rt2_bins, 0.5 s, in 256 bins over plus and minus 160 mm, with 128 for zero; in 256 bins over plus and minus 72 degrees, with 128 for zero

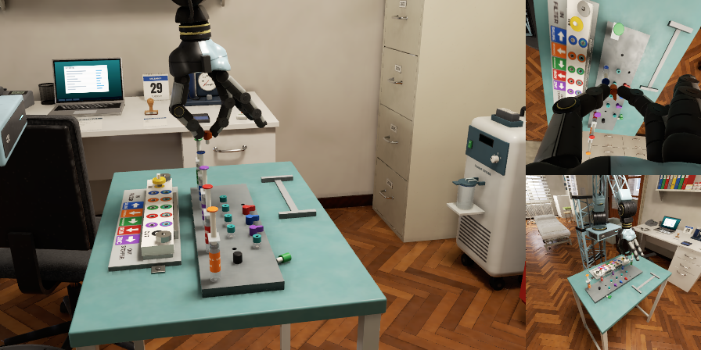R 569 -181 191, 6 1 -100, 99 10 6, 11, tips 0 -17 176, 30 112 168, 0 17 178, -30 109 169. Camera 395 -1228 466, 25 91 -34, 96 -27 -1

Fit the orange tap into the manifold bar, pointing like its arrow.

0 92 135 128 128 128 51 255 128 128 128 128 128 128 128 128 128 128 128 128
